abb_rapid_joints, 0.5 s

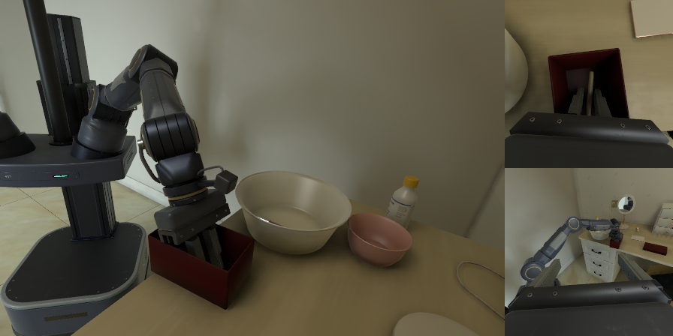R joints -27 -7 -15 103 49 69 97, 357 -52 383, 13 94 -32, 99 -15 -2, 110. L joints 23 56 14 43 134 -57 35, 689 483 19, 31 26 -91, 63 -78 -1, 20. Torso joints 382. Camera 1020 449 352, -88 24 -40, 22 97 9
T_ROB_R: MoveAbsJ [-27.4,-7.3,-15.2,102.8,49.0,69.0,97.4], vmax, fine, tool0;
T_ROB_R: g_MoveTo 110.0;
T_ROB_L: MoveAbsJ [23.3,56.1,13.8,43.3,134.4,-56.8,34.6], vmax, fine, tool0;
T_ROB_L: g_MoveTo 19.9;
Set_torso [382.1];

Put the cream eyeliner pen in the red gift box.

T_ROB_R: MoveAbsJ [-27.4,-7.4,-15.1,102.8,49.0,69.0,97.4], vmax, fine, tool0;
T_ROB_L: MoveAbsJ [22.7,54.1,14.0,44.2,134.2,-57.5,35.0], vmax, fine, tool0;
T_ROB_L: g_MoveTo 20.8;
